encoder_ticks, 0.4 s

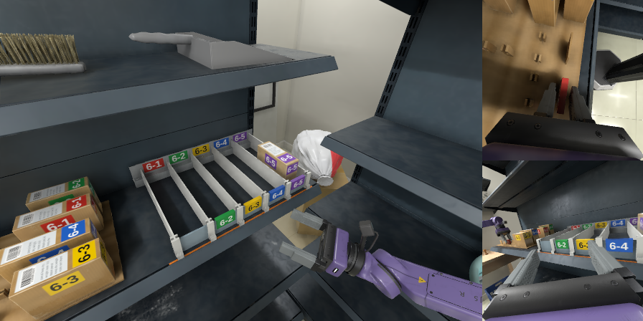R joints 89 76 65 123 55 -40 38, 472 -119 967, 40 90 15, 91 -41 1, 94. L joints 88 133 97 108 87 111 -117, 241 558 941, 27 -42 -87, -85 -53 0, 28. Torso joints 664. Base. Head 0 34. Camera 138 0 1398, 82 0 -57, 0 -100 0
3063,2916,2787,3443,2676,1595,2484,94,3050,3557,3156,3272,3036,3310,717,28,664,0,0,2048,2049,2440

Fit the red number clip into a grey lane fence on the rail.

3063,2916,2787,3443,2676,1595,2484,94,3050,3557,3156,3272,3036,3310,717,20,664,0,0,2048,2048,2440
